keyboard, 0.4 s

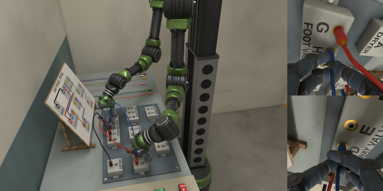R -232 746 900, 2 87 -49, 88 22 42, 0, tips 0 -2 142, 12 -3 142, -12 3 144. L -80 744 693, -34 87 36, -91 -21 -37, 0, tips 0 3 142, 12 -16 147, -12 -6 146. Base. Camera 822, -3 54 84, 100 6 0

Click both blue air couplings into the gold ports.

R> a1 f5 w1 thumb 0 -1 0 index 0 1 0 middle 0 1 1 L> a1 f5 thumb 0 1 2
